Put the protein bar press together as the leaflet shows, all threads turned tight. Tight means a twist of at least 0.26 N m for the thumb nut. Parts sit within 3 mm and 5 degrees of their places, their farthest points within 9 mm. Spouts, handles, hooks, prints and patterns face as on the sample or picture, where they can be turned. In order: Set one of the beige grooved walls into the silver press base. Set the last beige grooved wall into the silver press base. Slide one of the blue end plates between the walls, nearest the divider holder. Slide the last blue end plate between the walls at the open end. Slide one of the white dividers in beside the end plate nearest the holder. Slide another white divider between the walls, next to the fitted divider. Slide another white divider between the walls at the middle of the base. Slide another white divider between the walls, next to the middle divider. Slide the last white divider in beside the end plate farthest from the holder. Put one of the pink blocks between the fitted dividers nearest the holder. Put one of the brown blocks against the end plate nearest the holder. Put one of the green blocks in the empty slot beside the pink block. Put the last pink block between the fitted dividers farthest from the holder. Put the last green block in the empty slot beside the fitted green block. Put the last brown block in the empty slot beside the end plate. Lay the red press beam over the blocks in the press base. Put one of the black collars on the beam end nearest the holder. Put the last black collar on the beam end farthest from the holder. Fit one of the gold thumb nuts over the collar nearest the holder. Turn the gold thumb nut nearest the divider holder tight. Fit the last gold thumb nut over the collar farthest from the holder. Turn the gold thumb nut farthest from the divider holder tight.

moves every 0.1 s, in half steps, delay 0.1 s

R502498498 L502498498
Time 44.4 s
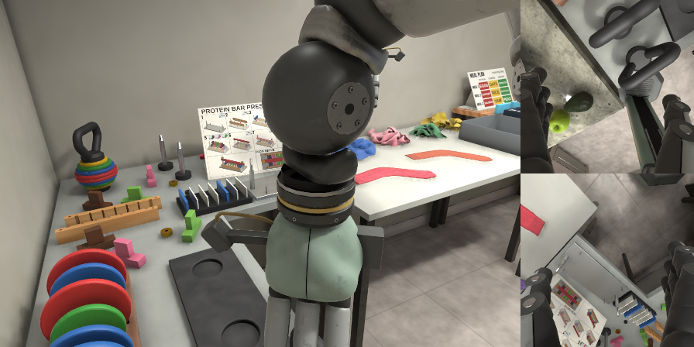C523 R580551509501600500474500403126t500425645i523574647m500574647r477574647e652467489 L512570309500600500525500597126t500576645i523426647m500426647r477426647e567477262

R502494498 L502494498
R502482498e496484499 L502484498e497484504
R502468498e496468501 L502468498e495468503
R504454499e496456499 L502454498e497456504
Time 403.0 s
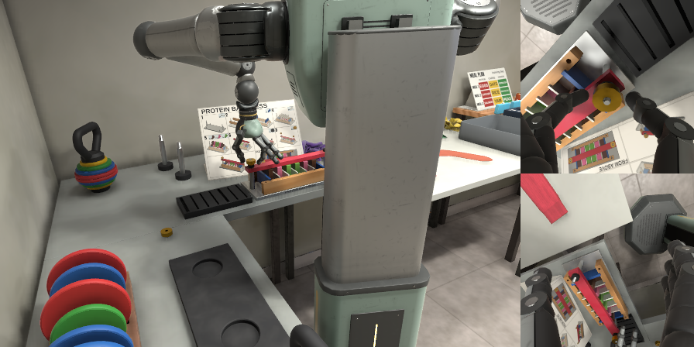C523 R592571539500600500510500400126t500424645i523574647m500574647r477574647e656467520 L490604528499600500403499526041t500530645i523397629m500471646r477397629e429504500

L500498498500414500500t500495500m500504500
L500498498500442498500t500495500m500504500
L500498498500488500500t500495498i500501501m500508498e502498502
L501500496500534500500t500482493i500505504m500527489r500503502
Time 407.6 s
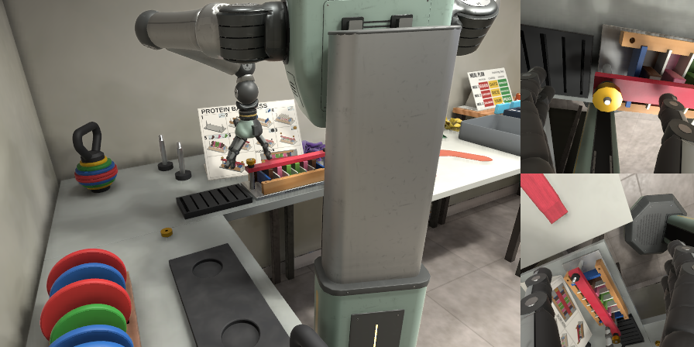C523 R592571539500600500510500400126t500424645i523574647m500574647r477574647e656468520 L490605528500600500588500547126t500573646i523425646m500429648r477400632e431497502

L503498492t500497499i500506500m500505499
L503498490500496500500t500493499i500509500m500508499
L505498493500474498500t500491500i500510500m500510500
L505498497500452498500t500490500i500510500m500510500
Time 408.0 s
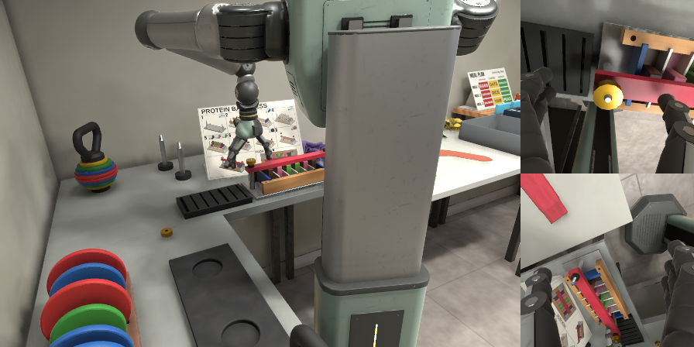C523 R592571538500600500510500400126t500424645i523574647m500574647r477574647e656467520 L490605527500600500586500551116t500569645i523433647m500434646r477398629e431497502

L502500500500440500500t500491500i500510500m500510500
L502500500500442500500t500493500i500511500m500511500
L502498500500464500500t500494500i500511500m500511500
L500498498500488500500t500494499i500511500m500512500
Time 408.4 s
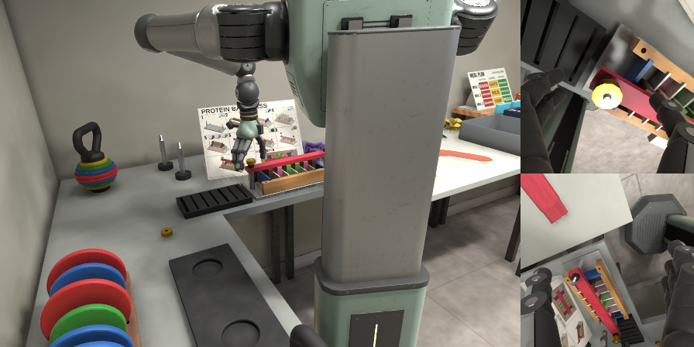C523 R592571539500600500510500400126t500424645i523574647m500574647r477574647e656468520 L491605527500600501559499581094t500559645i523446647m500447646r477398629e430499501

Lt500493499i500511500m500512500
Lt500492499i500512500m500512500
Lt500498500i500505500m500505500
Lt500497500i500505500m500505500
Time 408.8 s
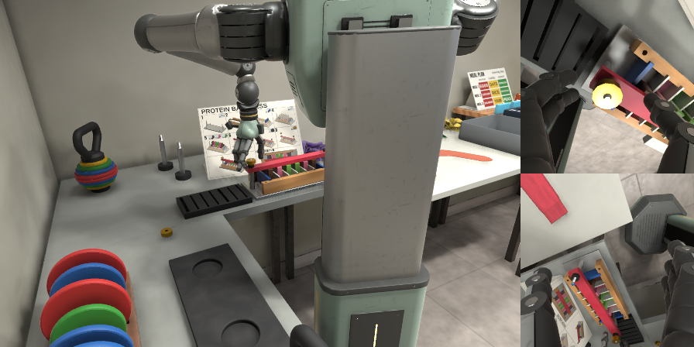C523 R592571538500600500510500400126t500424645i523574647m500574647r477574647e656468520 L491605527500600500557499582073t500552645i523460647m500461647r477398629e430500501

Lt500496500i500505500m500505500
Lt500494500
Lt500493500i500505500m500505500
Lt500494500i500505500m500505500
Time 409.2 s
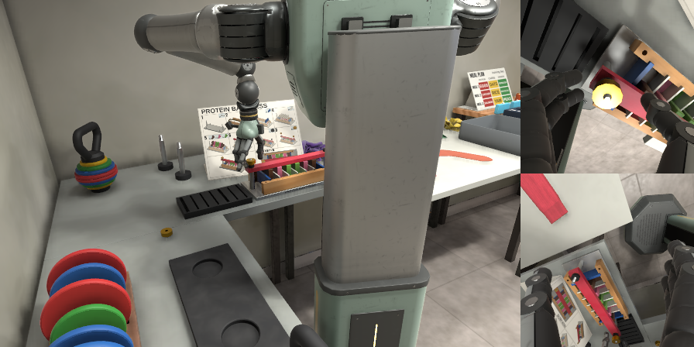C523 R592571539500600500510500400126t500424645i523574647m500574647r477574647e656468520 L491605527500600500557499582064t500548645i523464647m500466647r477398629e430500501

Lt500495500i500505500m500505500
Lt500495500i500505500m500505500
Lt500495500i500505500m500505500
Lt500495500i500505500m500505500
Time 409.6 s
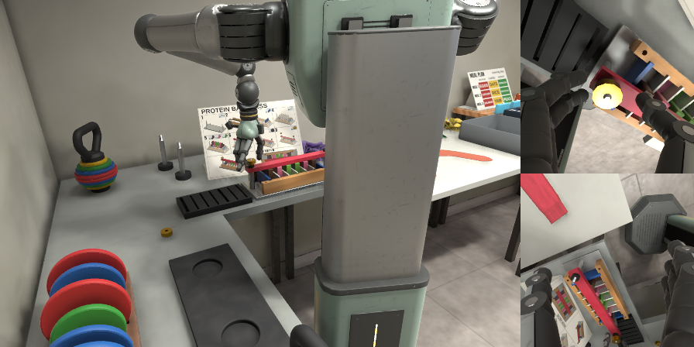C523 R592571539500600500510500400126t500424645i523574647m500574647r477574647e656468520 L491605527500600500557499582053t500542645i523470647m500471647r477398629e430500501

Lt500495500i500505500m500505500
Lt500495500i500505500m500505500
Lt500495500i500505500m500505500
Lt500495500i500505500m500505500
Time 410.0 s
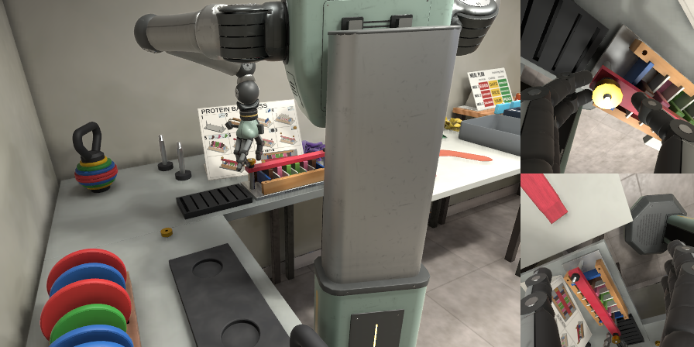C523 R592571539500600500510500400126t500424645i523574647m500574647r477574647e656468520 L491605527500600500557499582042t500537645i523476647m500477647r477398629e430500501

Lt500495500i500505500m500501500
Lt500495500i500505500m500499500
Lt500495500i500505500m500499500
Lt500495500i500505500
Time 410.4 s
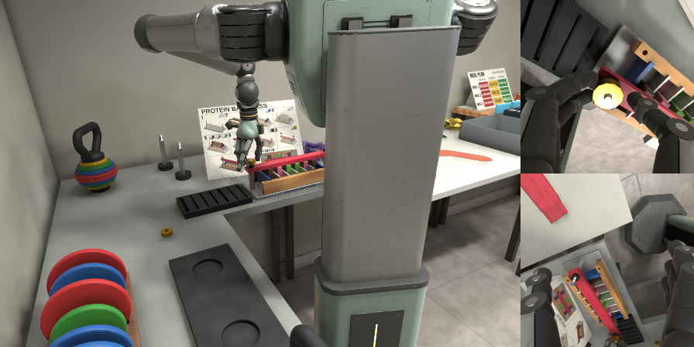C523 R592571538500600500510500400126t500424645i523574647m500574647r477574647e656468520 L491605527500600500557499582037t500532645i523481647m500477647r477398629e430500501

Lt500495500i500505500
Lt500495500i500505500
Lt500495500i500506500
Lt500495500i500500499
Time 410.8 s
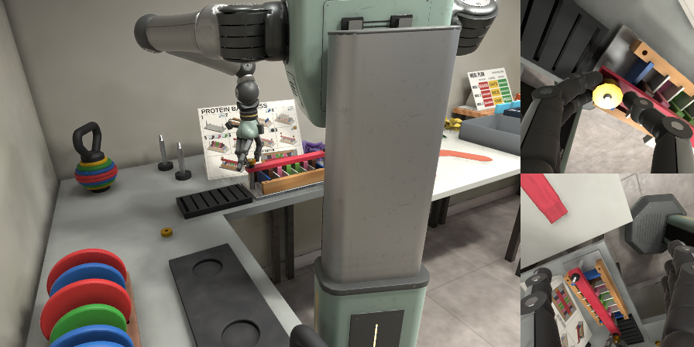C523 R592571539500600500510500400126t500424645i523574647m500574647r477574647e656468520 L491605527500600500557499582032t500527645i523486647m500477647r477398629e430500501

Lt500495500
Lt500494498i500507497m500506498
Lt500483494i500518494m500515495r500504504
Lt500478490i500522491m500520493r500506505
L500498498500504500500t500477490i500522491m500520493r500506505
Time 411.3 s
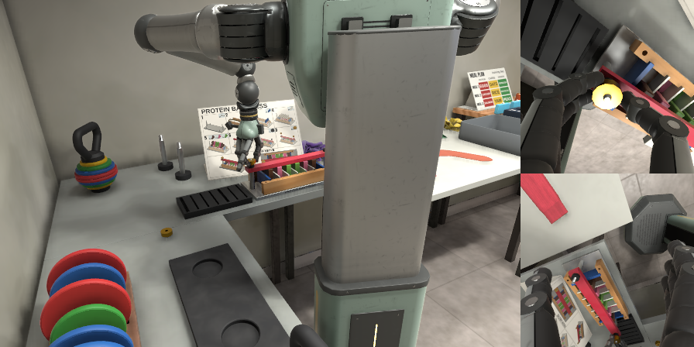C523 R592571539500600500510500400126t500424645i523574647m500574647r477574647e656468520 L491605527500600500557499582026t500523645i523488646m500479646r477399631e430500501

L501498496500524500500t500474487i500522489m500522491r500506505e505492505
L501498496500540500500t500471486i500524488m500524491r500506505
L501498496500530500500t500469485i500526487m500525490r500507505
Lt500470484i500520490m500526489
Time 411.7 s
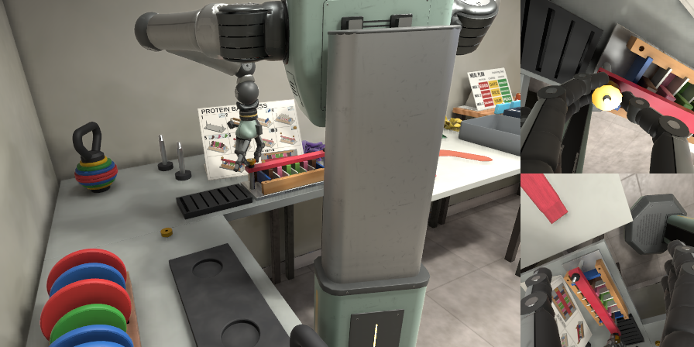C523 R592571539500600500510500400126t500424645i523574647m500574647r477574647e656467520 L490605528500600500571500571025t500522644i523493645m500479646r477406637e430498501

Li500517492
Li500516492r500504502
L503496494500506500500r500505503
L501496492500526500500
L499498492502542500500t500470485m500527488r500505503
